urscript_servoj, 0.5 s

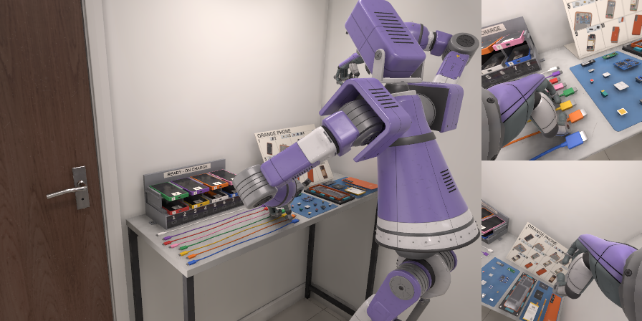R joints 17 126 27 114 112 -67 39, 400 -274 1331, 0 0 -100, 100 0 0, 11, tips 17 28 106, 17 66 108, 6 43 74, -10 40 66. L joints 56 49 -85 118 9 -53 95, 390 72 846, -1 -34 -94, -100 0 1, 12, tips 17 -28 106, 17 -66 108, 6 -43 74, -10 -40 66. Torso joints 504. Base. Camera -479 1000 1428, 74 -61 -27, -63 -77 1
servoj([0.3011, 2.2006, 0.4715, 1.9973, 1.9623, -1.1663, 0.6777]) # right
rq_move(224) # right
set_thumb([0.017, 0.028, 0.106]) # right
set_index([0.017, 0.066, 0.108]) # right
set_middle([0.006, 0.043, 0.074]) # right
set_ring([-0.010, 0.040, 0.066]) # right
servoj([0.9824, 0.8597, -1.4786, 2.0565, 0.1633, -0.9261, 1.6626]) # left
rq_move(224) # left
set_thumb([0.017, -0.028, 0.106]) # left
set_index([0.017, -0.066, 0.108]) # left
set_middle([0.006, -0.043, 0.074]) # left
set_ring([-0.010, -0.040, 0.066]) # left
set_torso([0.504])
set_base([0.000, 0.000, 0.0000])

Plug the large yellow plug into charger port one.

servoj([0.3011, 2.2004, 0.4716, 1.9963, 1.9625, -1.1665, 0.6768]) # right
servoj([0.9766, 0.8339, -1.4767, 2.0494, 0.1547, -0.9447, 1.6656]) # left
rq_move(225) # left
set_index([0.017, -0.065, 0.109]) # left
set_ring([-0.010, -0.040, 0.067]) # left
set_base([0.000, 0.000, -0.0001])
